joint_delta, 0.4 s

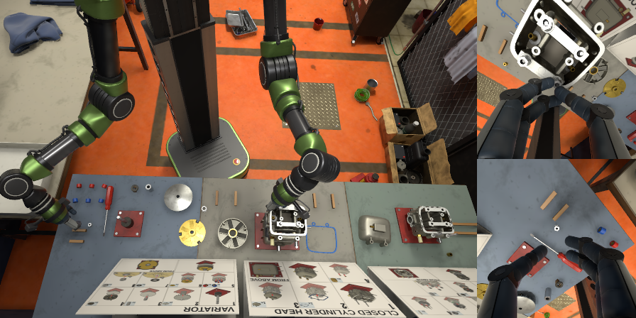R joints 67 11 82 40 -90 95, 323 -618 131, 0 0 -100, -94 -33 0, 25, tips 0 -22 145, 12 20 147, -12 20 147. L joints -16 31 73 38 -90 112, 627 -5 253, 0 0 -100, 3 -100 0, 0, tips 0 6 143, 12 -11 147, -12 3 142. Torso joints 791. Base. Camera 740 -253 1080, -34 23 -91, 48 88 4

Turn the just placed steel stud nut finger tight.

R499501499499501501501t500500501i500500500m500500500 L501507488505491482500t500486493i500518491m500504498 B500500500
